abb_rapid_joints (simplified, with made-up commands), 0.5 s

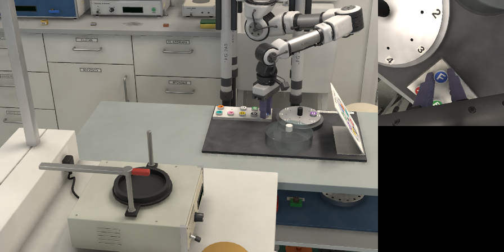R joints -72 102 93 131 83 81 60, 601 42 33, -1 1 -100, 88 -47 -1, 24. Torso joints 623. Camera 2354 97 909, -87 -17 -47, -17 98 -4
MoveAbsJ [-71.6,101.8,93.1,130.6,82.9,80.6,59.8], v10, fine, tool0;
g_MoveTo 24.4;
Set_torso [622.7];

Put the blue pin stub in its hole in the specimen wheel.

MoveAbsJ [-72.4,103.1,90.2,130.3,80.0,82.0,60.7], v30, fine, tool0;
g_MoveTo 0.0;
